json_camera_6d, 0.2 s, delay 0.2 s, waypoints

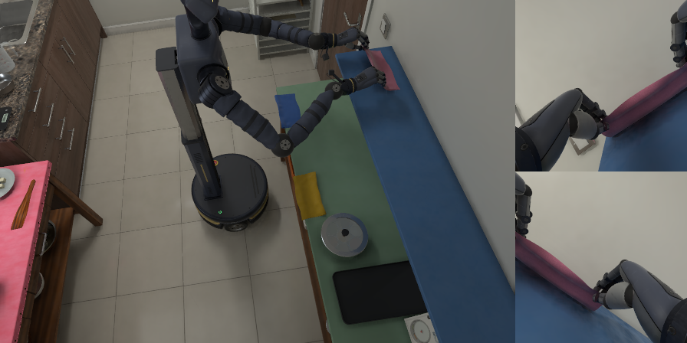R 514 -387 1470, 81 7 59, 51 -59 -63, 0, tips 16 38 126, 21 53 126, 3 51 127, -13 47 122, -28 49 109. L 484 -562 1574, 84 27 47, -54 41 74, 0, tips 15 -38 125, 21 -52 126, 3 -53 127, -13 -47 122, -27 -49 110. Base. Camera 2378, -6 -50 -86
{"right": {"position": [0.514, -0.387, 1.470], "rotation": [-0.303, -0.807, 0.506, 0.508, -0.586, -0.631], "gripper": 0.000, "thumb": [0.016, 0.038, 0.126], "index": [0.021, 0.053, 0.126], "middle": [0.003, 0.051, 0.127], "ring": [-0.013, 0.047, 0.122], "little": [-0.028, 0.049, 0.109]}, "left": {"position": [0.484, -0.562, 1.574], "rotation": [-0.004, 0.870, -0.493, -0.537, 0.414, 0.735], "gripper": 0.000, "thumb": [0.015, -0.038, 0.125], "index": [0.021, -0.052, 0.126], "middle": [0.003, -0.053, 0.127], "ring": [-0.013, -0.047, 0.122], "little": [-0.027, -0.049, 0.110]}, "base": [0.000, 0.000, 0.000]}

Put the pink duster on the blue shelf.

{"right": {"position": [0.488, -0.376, 1.481], "rotation": [-0.302, -0.809, 0.505, 0.514, -0.584, -0.628], "gripper": 0.000, "thumb": [0.016, 0.053, 0.121], "index": [0.020, 0.045, 0.123], "middle": [0.005, 0.045, 0.124], "ring": [-0.013, 0.047, 0.122], "little": [-0.028, 0.050, 0.109]}, "left": {"position": [0.457, -0.551, 1.584], "rotation": [-0.005, 0.869, -0.494, -0.542, 0.413, 0.732], "gripper": 0.000, "thumb": [0.017, -0.060, 0.117], "index": [0.020, -0.039, 0.121], "middle": [0.005, -0.045, 0.124], "ring": [-0.013, -0.047, 0.122], "little": [-0.028, -0.050, 0.110]}, "base": [0.000, 0.000, 0.000]}
